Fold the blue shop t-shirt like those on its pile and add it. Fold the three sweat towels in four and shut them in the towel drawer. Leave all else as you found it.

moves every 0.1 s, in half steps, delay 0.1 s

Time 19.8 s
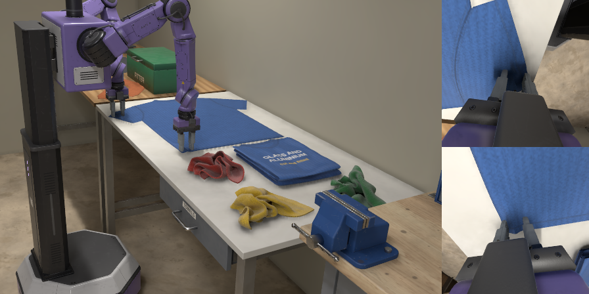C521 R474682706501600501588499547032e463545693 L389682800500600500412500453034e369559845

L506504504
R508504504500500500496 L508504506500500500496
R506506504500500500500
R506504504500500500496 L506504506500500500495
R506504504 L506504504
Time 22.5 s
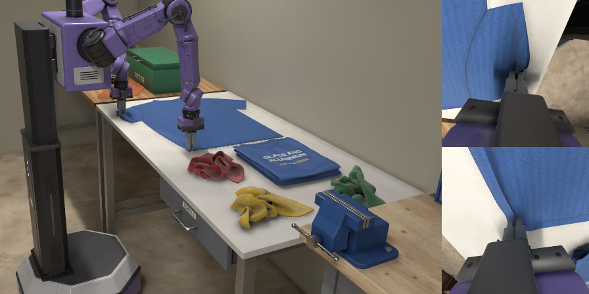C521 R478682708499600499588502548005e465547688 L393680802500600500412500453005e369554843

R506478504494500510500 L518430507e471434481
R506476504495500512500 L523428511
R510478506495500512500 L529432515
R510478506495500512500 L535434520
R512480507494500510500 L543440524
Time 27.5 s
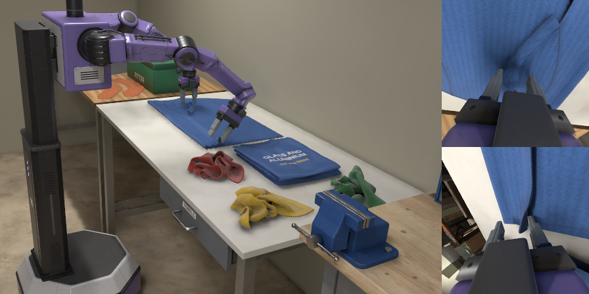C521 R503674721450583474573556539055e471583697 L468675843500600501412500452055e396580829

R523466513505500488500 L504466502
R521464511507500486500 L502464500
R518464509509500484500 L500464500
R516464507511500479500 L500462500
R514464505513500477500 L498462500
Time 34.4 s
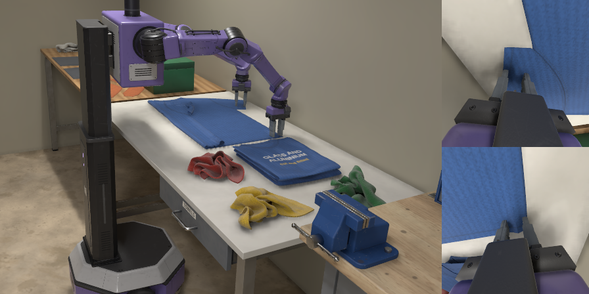C521 R568682757500600500588500548028e515577716 L533683862501600500400501504027e459595843

R498508498500500500496 L494506500500500502496
R496508496 L494508500
R496508496500500500496 L494508500500500500496
R494506496 L494506500
R496506496500500502496 L494506500500500502496
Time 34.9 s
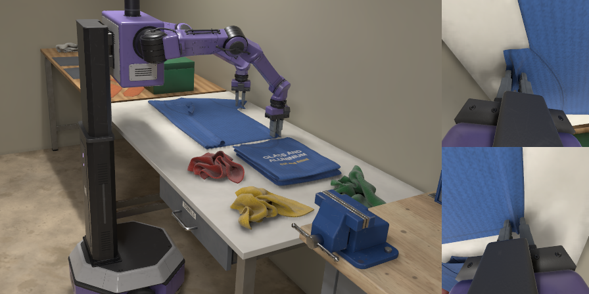C521 R567682757501600500588499548019e515576716 L532683862501600500400501504020e458593845

R496508496 L492508500
R496508496500500502496 L492508500500500502496
R494508496
R494506496500500500497 L494508500498500500497
R494506496 L494508500
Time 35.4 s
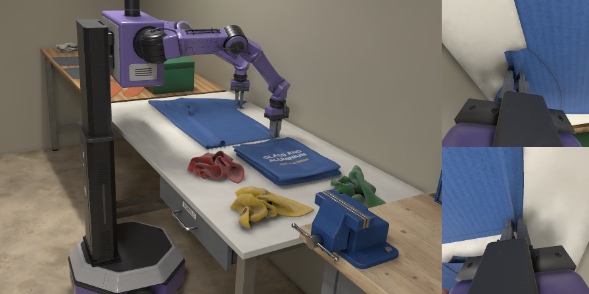C521 R566682756500600500588500548009e515575715 L531683862500600500400500504009e457591846

R496508496500500500497 L492508500500500502497
R496508496 L492506500500500502500
R496508496 L492508500
R494508496 L492508500
R494506496
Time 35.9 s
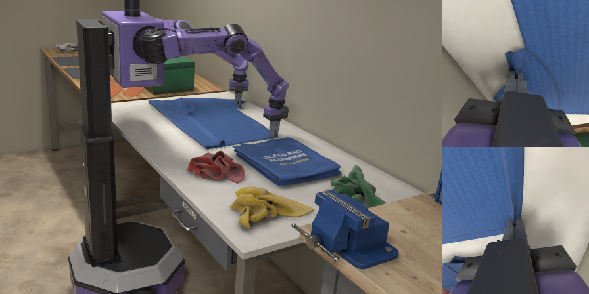C521 R565682756500600501588499548005e515574715 L530683862500600500400500504005e457590848

R496508496498500502490
hold
hold
hold
hold
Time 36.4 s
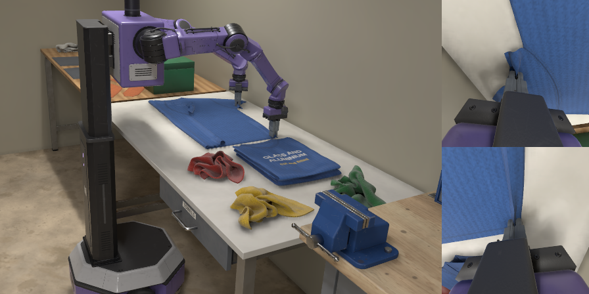C521 R565682755500600500588500548004e515573715 L530683863500600500400500504005e456589848

R498500498502502496500 L496492498502496500500
R496492496504502492500 L494476498504492498500
R494482496507502486500 L488454495508486496500
R492472494509500484500 L482438491508480494500
R488466493511500481500 L475428485510478492500
R486464491511500481500 L469428485510478492500
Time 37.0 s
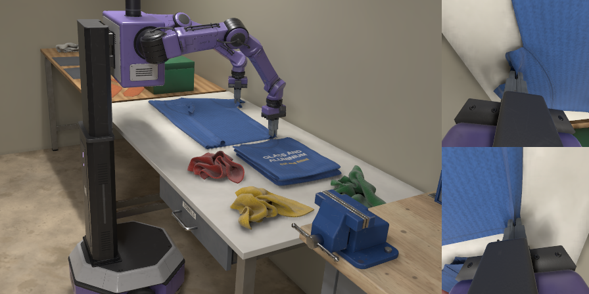C521 R564680755507600504588492547004e514564713 L528675862503600504400503496004e453576853

R484468491511500481500 L463434482510478492500
R484470491509500482500 L459438480508478492500
R480474491509500482500 L455444476508478492500
R477474489509500482500 L451448474508478490500e466420500
R475478487509500482500 L447454471508478490500
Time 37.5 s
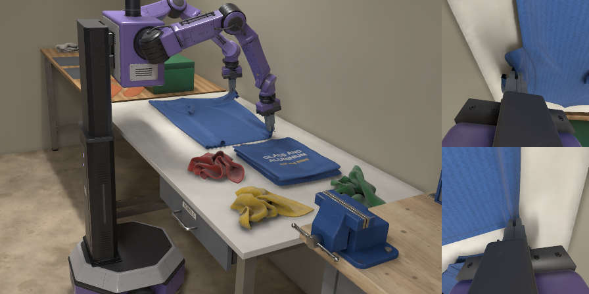C521 R560673753521597511585477546004e510552714 L520662857509599512403511481004e447556854

R473480485509502482500 L442460469508478490500
R473486485509500482500 L438468467506478492500
R471488485509500482500 L436476467506480492500
R471492483509500482500 L434482467506480490500
R471492483509500482500 L434486465508480490500e484436455
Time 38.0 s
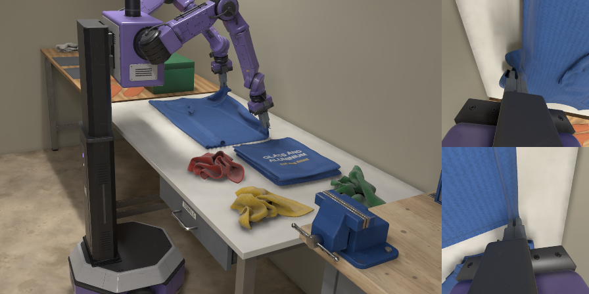C521 R555670750533593518582462544004e501544723 L508655851514597518408519467004e441541849

R471494483509500482500 L434490465508480490500e489440446
R471496483509500482500 L434494463506480490500e495444434
R471500483509500484500e468506550 L434500465506480490500e502448420
R471504483509500484500e478510535 L434506465505480488500e509456405
R473506483509500482500e489512523 L434514465505480488500e519466391
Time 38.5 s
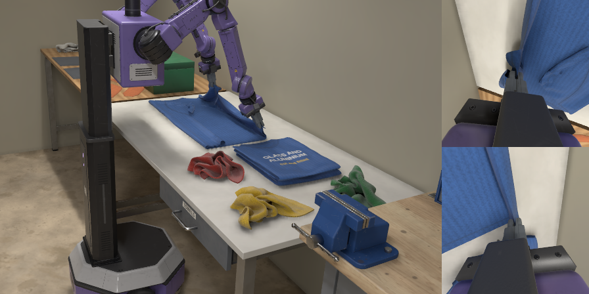C521 R548669747544586524576450541004e493543735 L494653844519595525415529455004e440529835

R471510483509500482500e497518518 L434522465505480488500e524478385
R473512485509500482500e505522512 L434528467503480488500e524492415
R473516485509500482500e512524507 L436532469503480488500
R473520487509500482500e520530501 L441538471503480488500
R475522489509500482500e526536497 L447544473503480486500
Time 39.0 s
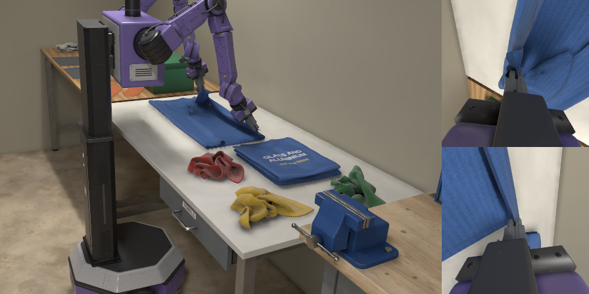C521 R543671743555578530569438537004e494548738 L481658836523592532425538446004e444528822

R477524489509500482500e528542499 L453548474503480484500
R481522489509500482500e526546501 L457552474503478482500
R483522489511500479500e522552507 L461556476503478482500
R484518491511500479500e520552505 L465560478503478482500
R488514493509500482500e518546501 L473554483503482486500
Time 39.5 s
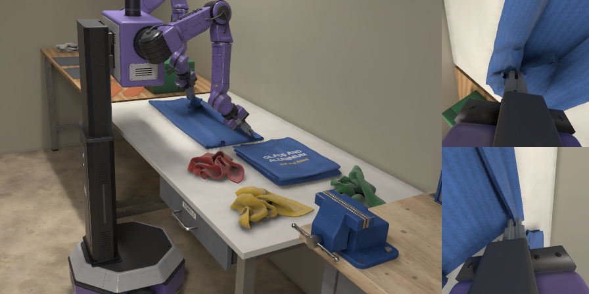C521 R538676741565568535560427532004e500557738 L471669831528588538439547437004e453540829

R490510494507500486500e518532495 L481542489503486488500
L490524494
hold
hold
hold
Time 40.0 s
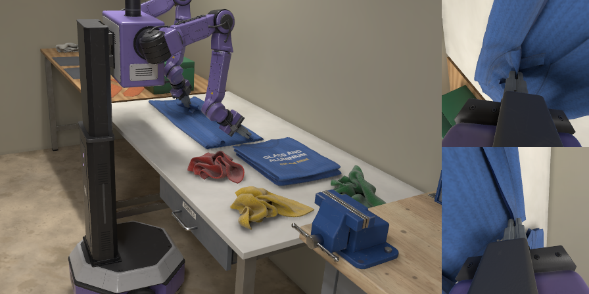C521 R537678740569561537554421529004e502562737 L468675829531585542447552433004e458548829

hold
hold
L500500500
R500498500500500500517 L500500500500500500517
R504492502e504490490 L504496506
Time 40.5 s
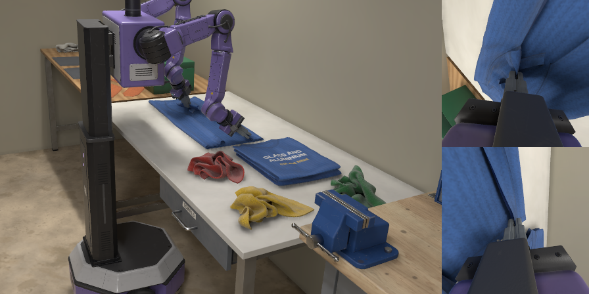C521 R537678740569561537554421529009e502562737 L468675830531585542447552433018e458548829

R510486506500500500533e507480482 L509490512500500500524
R512476507e512468465 L513482517
R510470506e514462455 L513474517
R500466498e508460462 L506466506
R482464491e499462476 L494458492
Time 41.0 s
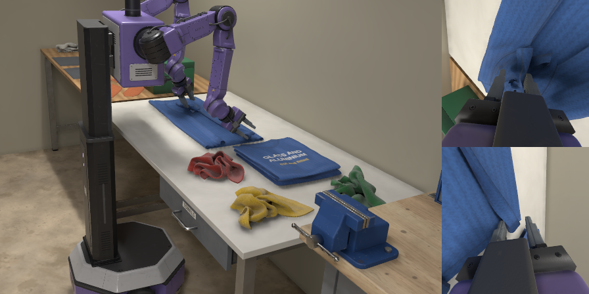C521 R539673741570562537554421529042e504556731 L470672832531585542447552433042e455543830

R467466486498500506500 L487456483496500502500
R465464484495500512500 L487456485492502506500
R469464483489500521500 L492460490486502511500
R471464485485500529500 L494464494483504517500
R473462487484500533500 L494466494479504519500
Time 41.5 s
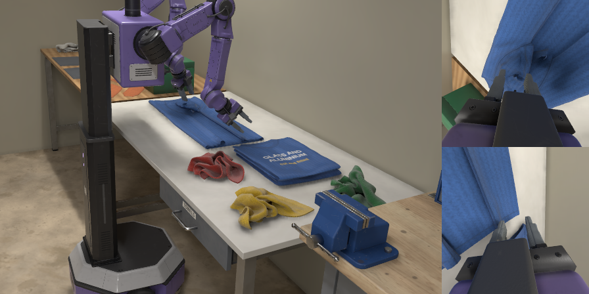C521 R533665738563570534561428533042e500543726 L468663830527589537444545431042e447533830

R473460487482500535500 L496466494477504521500
R475456487482500537500 L496468492475504521500
R477454489482500537500 L496468494477504519500
R484458493484500533500 L500474494479506515500
R488466495487500527500 L500480494485504513500e472480501
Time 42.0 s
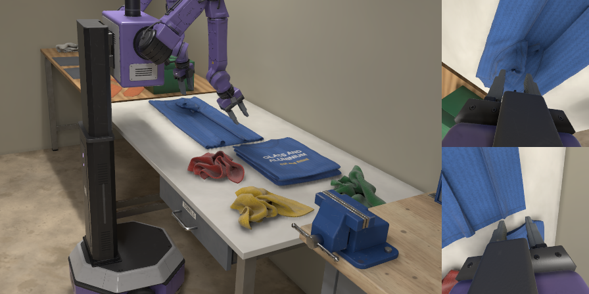C521 R528657735544587524576450541042e489526717 L467656829514597521437525427042e436523826

R494478496491500516500 L500488496488504509500e483492511
Le490496506
hold
hold
hold
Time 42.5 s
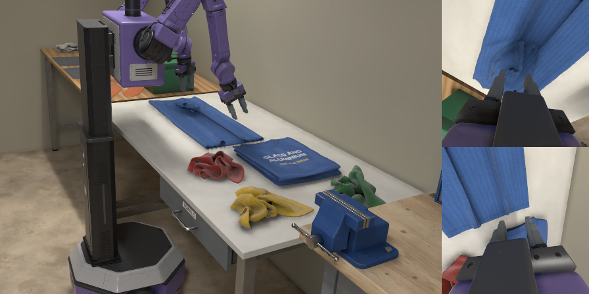C521 R527654735537591520580458543042e486523714 L467655828511598515435519427042e434522828

hold
B497500492
B492500476
R498500498 L500500498 B487501456
R496498494 B483501444
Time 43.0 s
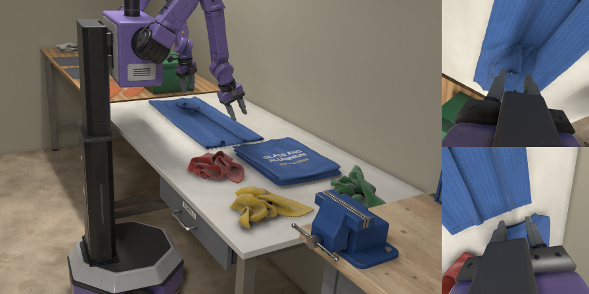C521 R524654727538591517582458538042e481523708 L470655824512598514430519431042e437522825

B482501442
B484501449
L500500502 B489500463
B494500482
L502502504
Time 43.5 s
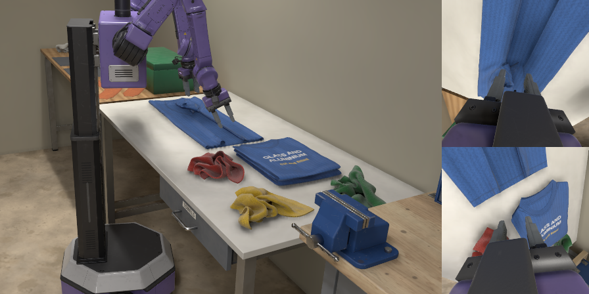C521 R512654705541590512587457525042e468523694 L474655809514598513420519443042e442522816

R504502504 L502502504
hold
hold
hold
hold
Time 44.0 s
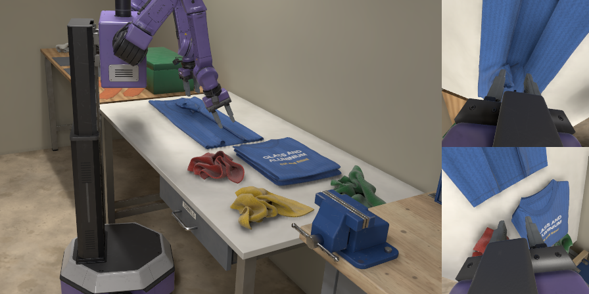C521 R513654706541591512587458525042e468523695 L475655810514598513420519442042e442522817

hold
hold
R500510500e500510500 L500510500e500510500
R500524500e500526500 L500524500e500526500
R500542500e502542500 L500542500e502542498
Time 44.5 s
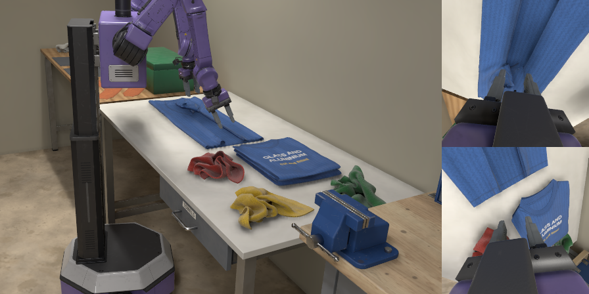C521 R513655706541591511587458525042e468525695 L475656810514598513420519443042e442523816

R500552500e502550500 L500552500e502550498
R500550500e498550500 L500550500e498550502
R500534500e496536498 L500534500e496536504
hold
hold
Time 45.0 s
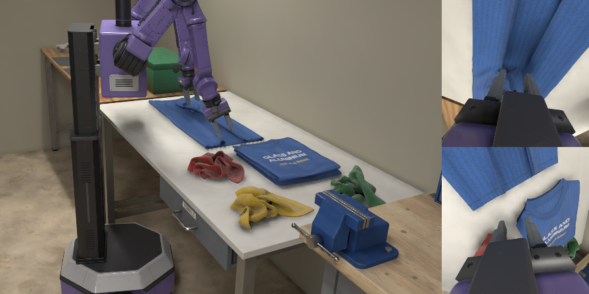C521 R513664706541591511587458525042e468533695 L475665810514598513420519443042e442532817

hold
hold
R502500502 L500500496
R508500508498492502500 L501498480498492500500
R517498517494486504500 L500494460496484502500
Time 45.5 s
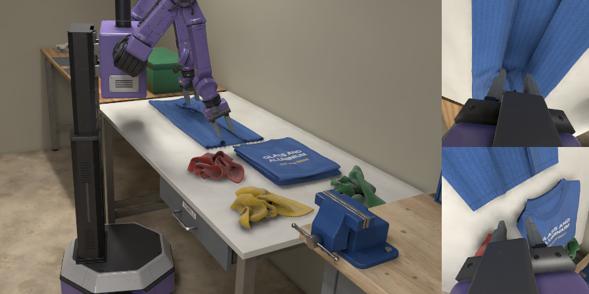C521 R513664706540591512587458525042e468533695 L475665809514598513421519442042e442532816

R529498529492476506500 L503490436494474502500
R538496536490470508500 L504490418492466504500
R542498542488464509500 L506490410492462504500
R542496542488464509500 L507490406492460504500e517508475
R540498542488464509500 L507490406492460502500e517510473
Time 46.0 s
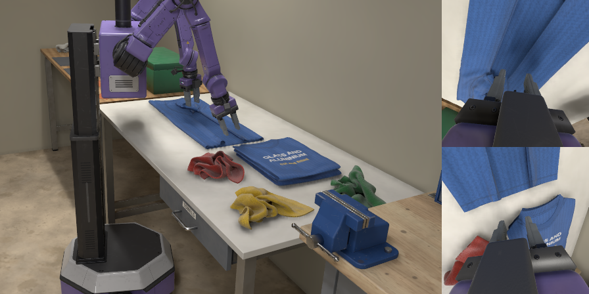C521 R520663713533594513582465546042e470535695 L476663793509599511436514424042e444532812

R536498540488464509500 L508492408490460502500e517510471
R536498538488464509500 L508494412490460502500
R534498538488462509497 L510494413490462504500
R534500536488462511497 L512496415490462504500
R532500535488464511500 L512496417490462504500
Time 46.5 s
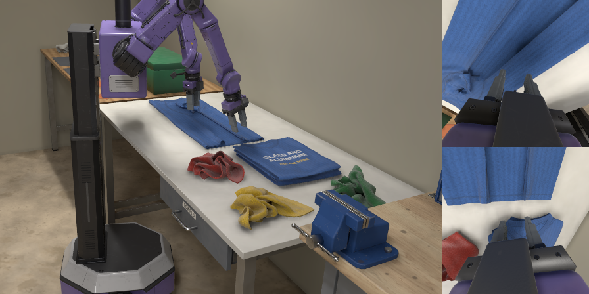C521 R528663722523597512568475569039e475539694 L478661775504600507460508409042e448535805

R530500533488464509500 L514498421490460504500
R528500531488466509500 L515498427492462502500e517518475
R517500521492476506500 L510500449494472502500e524522505
L505500474e532530543
R502500504498496500500 Le538538572
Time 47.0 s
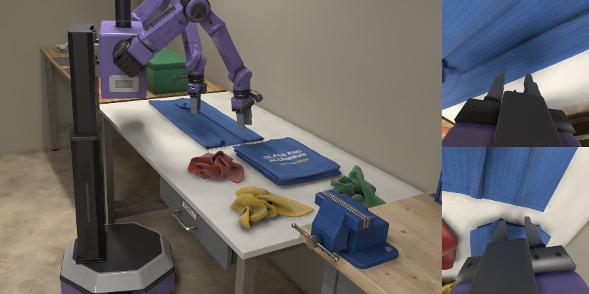C521 R533663727515598509554484583039e480544693 L480661761501600503482503402042e452539802

Le540548586
L500500500e540558590
Le538568590
R500500500 Le536578588
Le532588585
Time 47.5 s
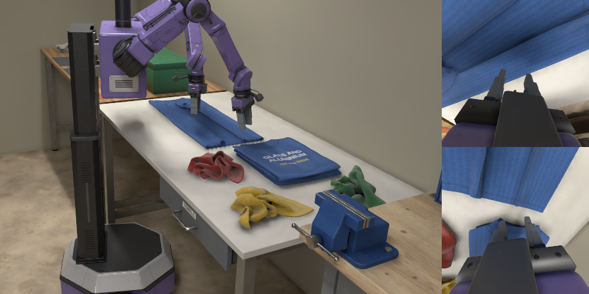C521 R532663727516598508553484583039e480544693 L480661761501600502482503402042e460551820

Le528596581
Le524606573
Le517608565
Le511612558
R500500500500498500500 L502500498500500500497e506610546
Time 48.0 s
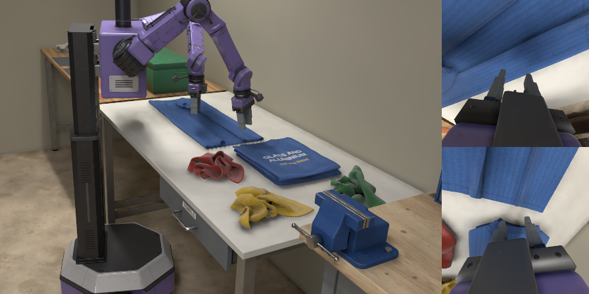C521 R533663727516598508553484583039e480544693 L480661761501600502482502402042e465572835

R506500508496488502500 L507500482498488500500e509582518
R513500517494478506500 L514500459496476502500e517548481
R519500525492468506500 L519500441496470502500e524518455
R521502525492462506500 L523502435496472500500e525506441
R519502527494460504500 L525502435498474500500e523500439
